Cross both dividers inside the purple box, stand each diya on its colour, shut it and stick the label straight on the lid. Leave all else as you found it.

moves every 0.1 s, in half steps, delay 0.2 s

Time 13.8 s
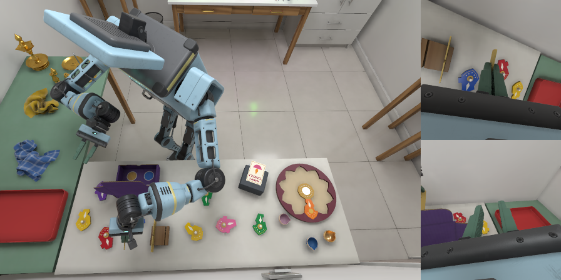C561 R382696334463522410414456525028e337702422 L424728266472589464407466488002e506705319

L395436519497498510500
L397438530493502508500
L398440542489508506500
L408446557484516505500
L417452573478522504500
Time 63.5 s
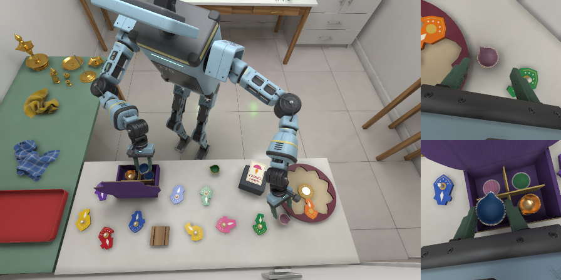C561 R430748346502584446400500497049e378707434 L593754297531581450415500447074e591687397

R501516502 L504514495
R499532503 L510528493
R499548503 L514540488
R498554501 L517542485e482524482
R500558500 L515540481
R500558500 L513532482
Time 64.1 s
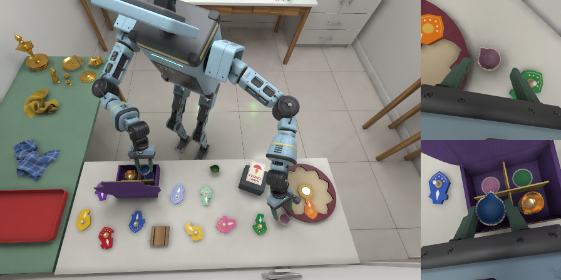C561 R430754347502584446400500497049e378710435 L595759296531581450415500447074e589690395

R500550500 L511530486
R501540502 L509524486500500500466
R501524502 L504514491
R500514500500500500510
R500504500500500500506 L500500500
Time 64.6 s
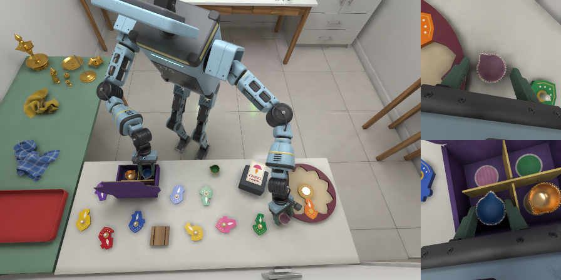C561 R430768346502584446400500497049e381716437 L599768291531581451415500447074e583697391

hold
hold
hold
hold
hold
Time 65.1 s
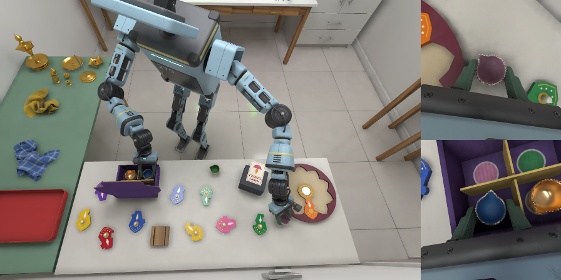C561 R430770347502584446400500497055e381716437 L599768291531581450415500447049e583698391

R500482500 L500480500
R500460500 L496458500500502500500
R500438500 L471448510500506500500
R497430504501502497500 L441454521500514500500
R477430516506512490500 L408468531500520500500
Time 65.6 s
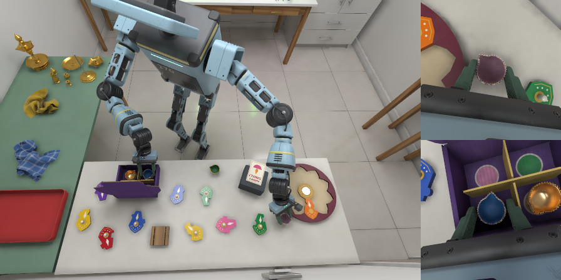C561 R430766347501584445400500497055e380715437 L598764291531581450415500447049e584695391

R454440537513526482500 L388484540500526500500
R434452552516538474500 L374492544500528500500
R424468562518546470479 L374492544501528502500
R421478565521548467500 L376492543501528502500
R419476566521550467500 L376490543500530500500
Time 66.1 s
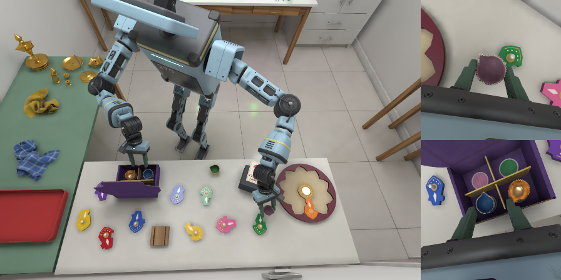C561 R421749354503587451402511515055e370710439 L573757299521581445406500465049e590687396

R420476568521550467500 L376492543500530500500
R422476567521550467500 L376492543501528502500
R426478562522546468500 L373490542501528502500
R433480554519540472500 L373490542498528501500
R449486542514532479500 L376492543498528501500
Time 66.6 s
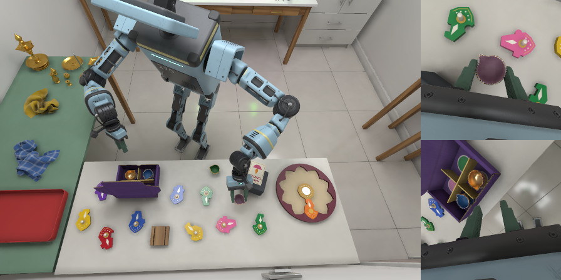C561 R400742371511593465426531559034e355712454 L540755311506581442400500491049e589689395

R467490528511522486500 L379492544500528500500e463536472
R484494513505510493500 L379492544500528500500
R495500503501504497500 L377492545500528500500
L377492545500528500500
R500500500500500500500 L377490545501528502500
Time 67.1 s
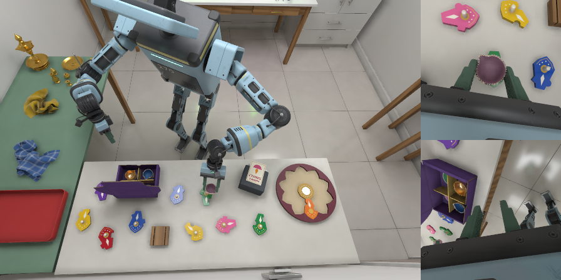C561 R388738381520594472449534579034e348712463 L506752323490581442401500517049e580699389

L384490541501526502500
L394492539500524500500
L419494530500520500500
L446496521500514500500
L472498512
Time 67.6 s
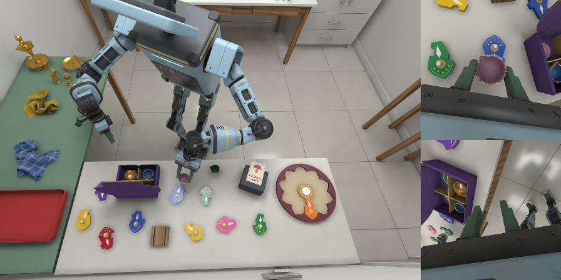C561 R388738381520594472450534579034e348712463 L475750334476581446409500541049e563711380

hold
L500500500
hold
hold
B501497503
B503493509
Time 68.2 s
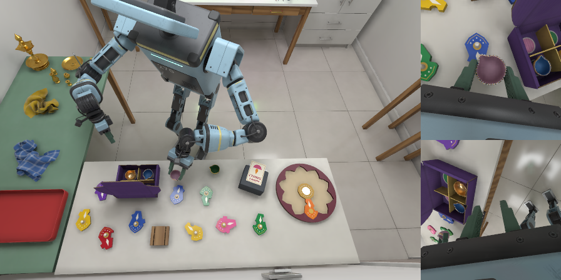C561 R388738381520594472449534579034e348712463 L467750337473581448411500546049e557713379

B505488516
B507483522
B510478528
B512474533
B513471537
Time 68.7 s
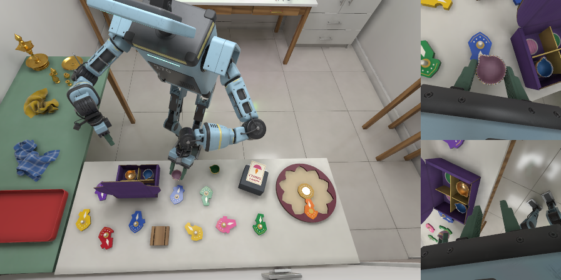C561 R388738377521594473445534576034e344712458 L469750337476581447409500542049e557713383

B514468541
B515466543
B516464546
B516464547
B517464547
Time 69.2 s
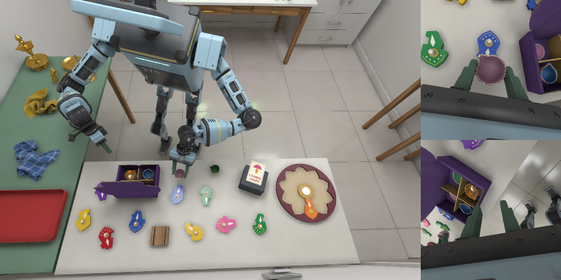C561 R386738366525594477434534567034e332712440 L473750339484581444404500528049e553713396

B517464546
B516466544
B514468542
B513471538
B511474533
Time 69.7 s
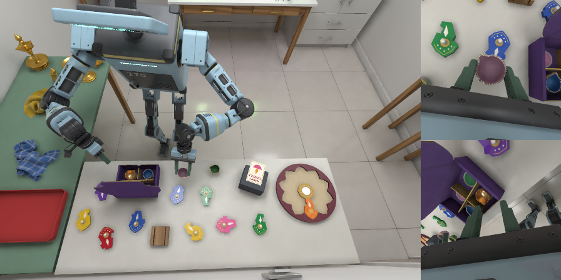C561 R387738352529594481424534555034e321712416 L477750340494581442401500511049e546713411

B510477529
B508482523
B506487517
B503492510
hold
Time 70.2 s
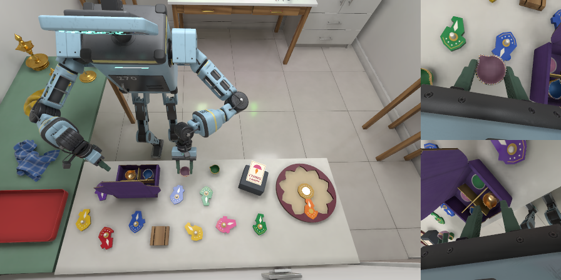C561 R389738344531594485418534546034e316712399 L479750342501581441400500499049e540713421

hold
hold
hold
hold
R500500500506508496500 L482500498
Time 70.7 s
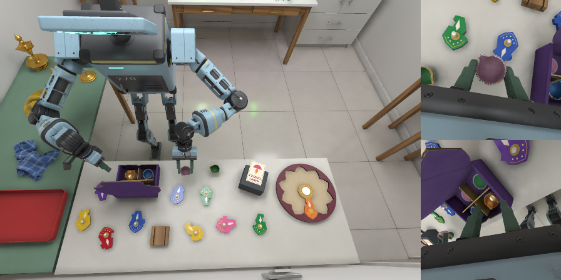C561 R389738343531594485418534545034e315712396 L480750342501581441400500498049e539713422

R502500502512516492500 L464498495
R502500502518528488500 L440496490
R502500502524536487500 L422492486
R502500502528540485500 L406484482500498500500
R502500504528540485500 L396478481
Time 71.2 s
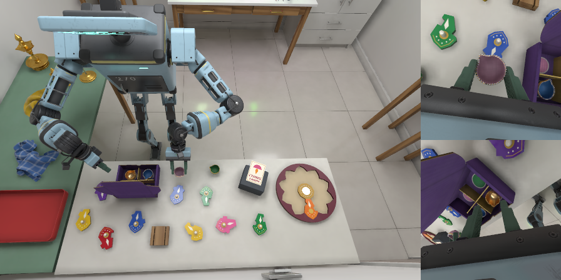C561 R390738343534593490428533561034e316713396 L470749341501581442400500498049e534715417

R502500502522532487500 L392482481
R502498502514522490500 L392490479
R502498502508510496500 L400502479
R500500500 L412510482
L434512486498500502500
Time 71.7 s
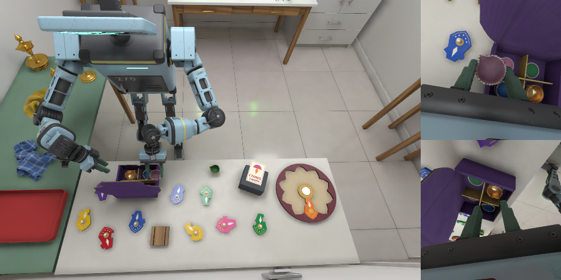C561 R390738344543590497453525584034e317716397 L442746335502581442400500497049e511719402

L456508491
L480506495
L494502500500500500500
hold
hold
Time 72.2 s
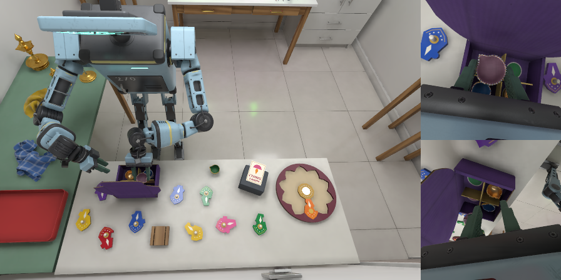C561 R390738344543590498453524585034e317716397 L429748332502581441400500497049e497720397

L504510484
L507524470
L507538466
L507550472
L504560484
L502562496
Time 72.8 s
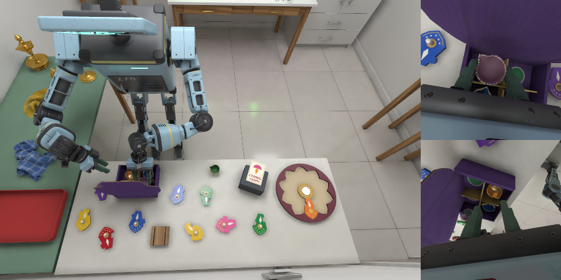C561 R390738344542591498453525585034e317716397 L431753328502581441400500497049e496720397

L500556500
L498544500
L498528500
L500516502500498500510
L502506500500498500506
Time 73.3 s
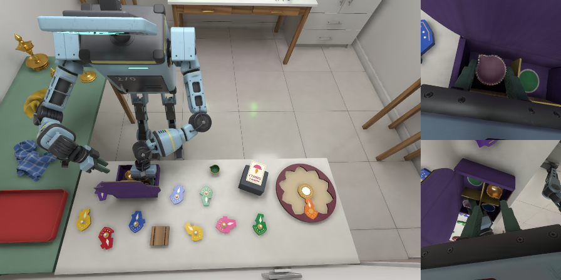C561 R390738344542591498453525585034e317716397 L431768325502581441400500497049e495725400

hold
hold
hold
hold
L500478500
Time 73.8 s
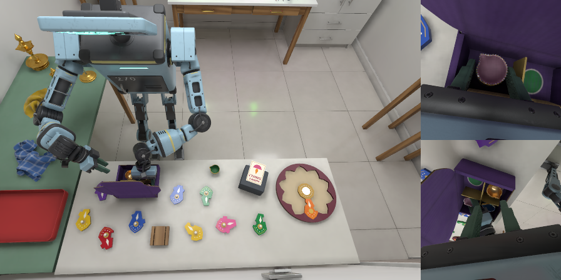C561 R390738344542590498453525585034e317716397 L431770325502581441400500496055e494725400

L500456502
L500434506
L508426514
L541432525500494500500
L579454540500488500500
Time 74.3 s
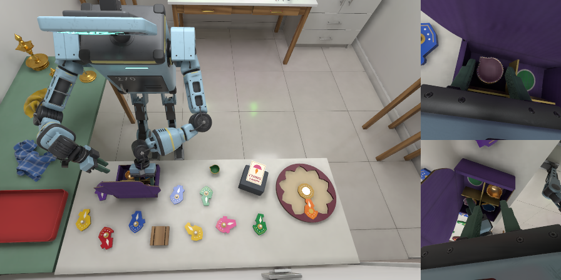C561 R390738344543590498453525585034e317716397 L431761326502581441400500496055e495723398

L607476547500482502500
L619490551500480502519
L623500551500480500500
L621504551500480500500
L623510551502478500500
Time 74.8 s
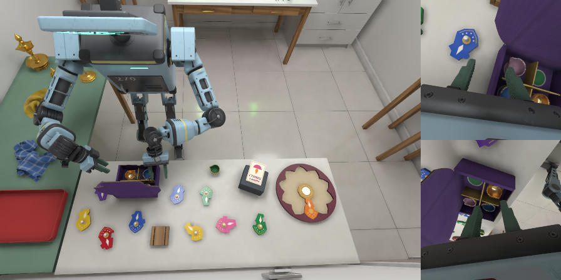C561 R390738344543590498453525585034e317716397 L452750337508580441401499485058e514720405

L623514551502476498500
L625514551502474498500
L621512549502474500500
L615510549502474500500
L605508545502474498500
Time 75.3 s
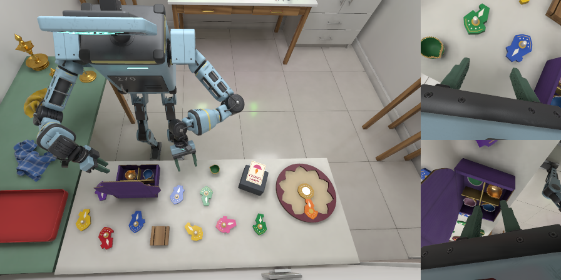C561 R390738344543590498453525585034e317716397 L485752351521581444407499465074e538716423

L581504536500480498500
L555502525500486500500
L528502513
hold
hold
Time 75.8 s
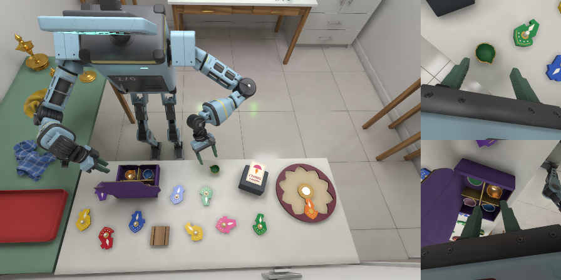C561 R390738344543590498453525585034e317716397 L510753361531581450415500447074e551707439

L500500498
L502502498
L506514492
L510528486
L515542480
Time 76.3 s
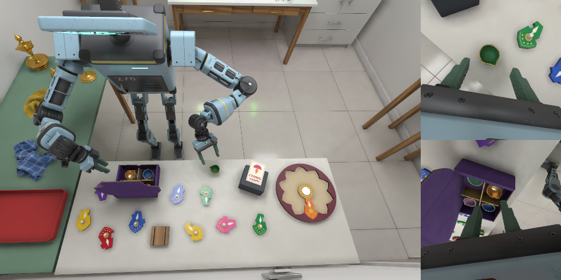C561 R390738344542590498453525585034e317716397 L511754362531581450416500446074e551706440

L519548476
L519546476
L517538478
L512532482
L510528484
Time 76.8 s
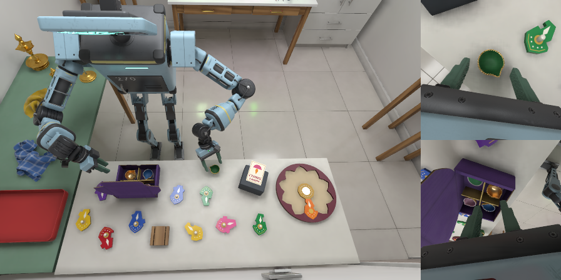C561 R390738344542591498453525585034e317716397 L515765356532581451416500446074e550709440

L506516490
hold
hold
L498500500500500500466
L500500500
hold
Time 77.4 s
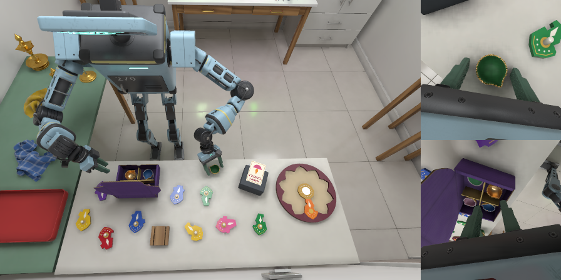C561 R390738344542590498452525584034e317716397 L517770353532581450416500446074e548711439

hold
hold
hold
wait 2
R480500491 L500480500
R456500483 L496460500
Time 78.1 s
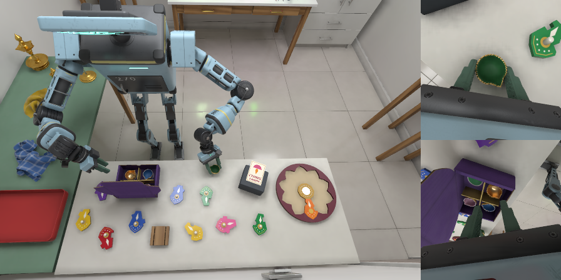C561 R390738344542590498453525585034e317716397 L517770353532581450416500446050e548711439

R429498472 L476448495500504500500
R409500464 L452448491500510498500
R399500457 L420458484502516498500
R401500459 L395468477502522500500
R421500468 L383472477500524500500
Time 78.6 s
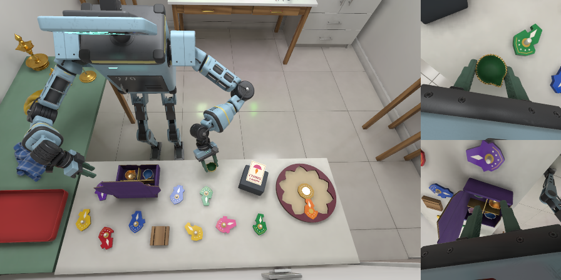C561 R374738337543590498453524585034e311714399 L510759352529581449413500450050e548710436

R447500477 L383468477498524500500
R474500489 L385466477498522502500
R492500498 L385468475498520502500
L383470475498518502500
L383472477498518502500
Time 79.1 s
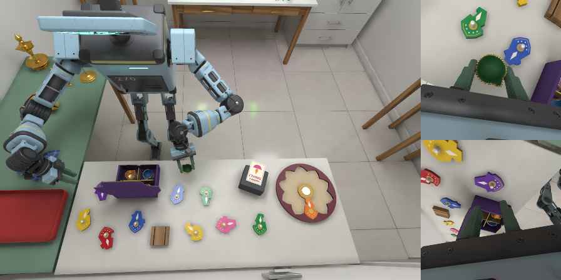C561 R358738331543590498453525585034e306710400 L479750345517581444405500470050e534717420

L383476477498516502500
L382484479500514502500
L380492479500514500500
L380498479500512500500
L380502479500512500500
